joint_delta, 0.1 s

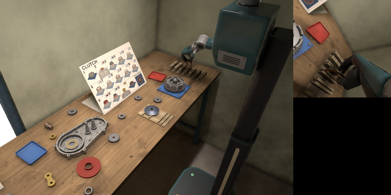R joints -16 42 6 103 16 -53 6, 435 -446 118, 0 -38 -92, 100 1 -1, 16, tips 15 31 124, 24 62 125, 6 62 125, -10 40 66, -21 39 60. Torso joints 900. Base. Camera -135 881 861, 45 -65 -61, -81 -58 2

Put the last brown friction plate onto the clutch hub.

R500500500500500500500492t500504500i500496500m500496500r500500500l500500500
